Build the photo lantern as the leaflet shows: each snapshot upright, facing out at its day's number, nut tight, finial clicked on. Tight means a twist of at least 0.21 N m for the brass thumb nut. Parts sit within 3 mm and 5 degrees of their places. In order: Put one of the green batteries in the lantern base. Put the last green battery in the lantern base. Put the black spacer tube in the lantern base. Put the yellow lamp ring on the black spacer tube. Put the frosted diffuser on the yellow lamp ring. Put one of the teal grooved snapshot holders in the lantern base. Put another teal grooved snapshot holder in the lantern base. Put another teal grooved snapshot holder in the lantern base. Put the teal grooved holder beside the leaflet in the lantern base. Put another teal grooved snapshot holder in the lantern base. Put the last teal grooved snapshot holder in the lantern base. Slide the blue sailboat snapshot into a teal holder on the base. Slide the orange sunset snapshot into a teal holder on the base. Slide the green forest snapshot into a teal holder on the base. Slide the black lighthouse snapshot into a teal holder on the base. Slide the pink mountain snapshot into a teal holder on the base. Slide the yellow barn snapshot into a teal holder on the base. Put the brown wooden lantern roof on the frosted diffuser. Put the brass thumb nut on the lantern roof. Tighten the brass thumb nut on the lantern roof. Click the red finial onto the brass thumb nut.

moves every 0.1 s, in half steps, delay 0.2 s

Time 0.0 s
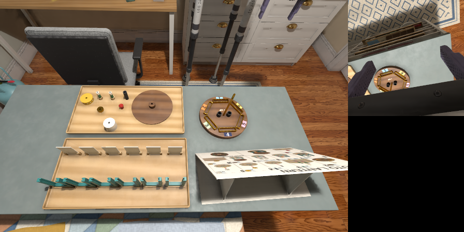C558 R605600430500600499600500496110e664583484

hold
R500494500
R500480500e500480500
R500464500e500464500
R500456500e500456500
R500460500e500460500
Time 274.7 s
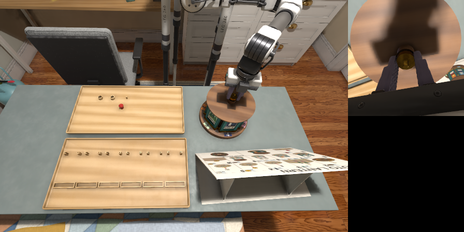C558 R562638355500600500598499479027e610582432

hold
R500500500
hold
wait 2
R500500500500500500515
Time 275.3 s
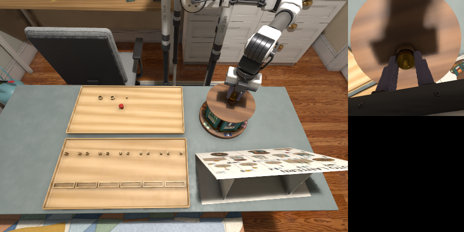C558 R562638355501600500596499471027e610582432

R500500500500500500511
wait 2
R500500500500496500500
R500504500500462500500
R502508499500418500500
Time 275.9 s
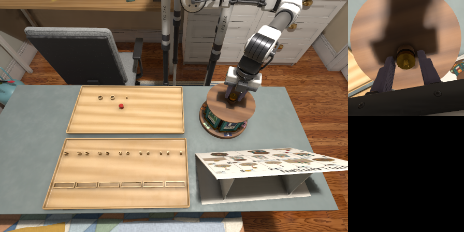C558 R562638355501600500596499471038e610582432

R502508499500392500500
R500504500500386500500
R500500500500384500500
R500500500500384500500e500496500
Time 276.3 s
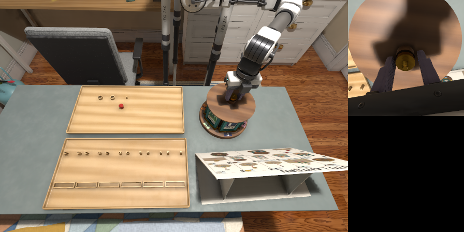C558 R562640355501600500598500520038e610581432

R500500500500384500500
R500500500500386500500
R500500500499386498500
R500500500499384498500
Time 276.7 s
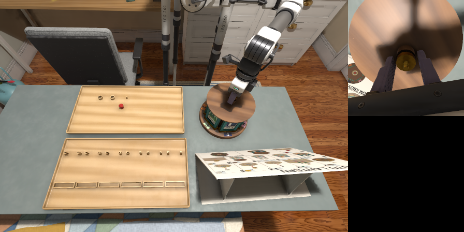C558 R562640355500600500549500587038e610580432

R500500500500384500500
R500500500500384500500
R500500500500384500500e497490499
R498500501500386500500
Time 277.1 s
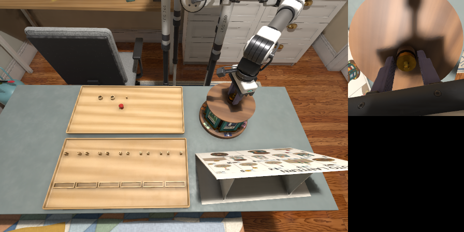C558 R562640355501600500468500595038e609577432

R500500500499386498500
R500500500499384498500
R500500500500384500500e497488499
R500500500500386500500
